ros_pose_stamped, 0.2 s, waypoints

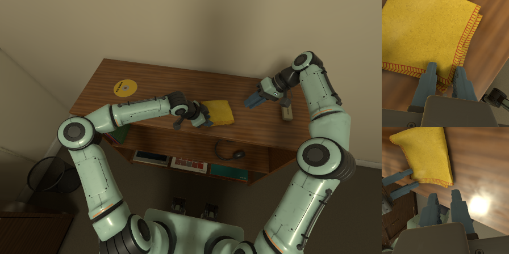R 467 -149 986, -12 52 -85, 24 -81 -53, 18. L 411 6 900, 29 -50 -81, -88 -47 -3, 25. Camera 20 12 1533, 48 9 -87, 18 -98 0
right_pose: {position: {x: 0.4668, y: -0.1488, z: 0.9863}, orientation: {x: -0.951, y: -0.135, z: 0.025, w: 0.277}}
right_gripper: {position: 0.0182}
left_pose: {position: {x: 0.4113, y: 0.0061, z: 0.8996}, orientation: {x: 0.815, y: -0.493, z: 0.268, w: 0.146}}
left_gripper: {position: 0.0254}

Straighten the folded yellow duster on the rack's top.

right_pose: {position: {x: 0.4673, y: -0.1487, z: 0.9862}, orientation: {x: -0.951, y: -0.135, z: 0.025, w: 0.277}}
left_pose: {position: {x: 0.4111, y: 0.0095, z: 0.8967}, orientation: {x: 0.780, y: -0.549, z: 0.254, w: 0.161}}
left_gripper: {position: 0.0255}
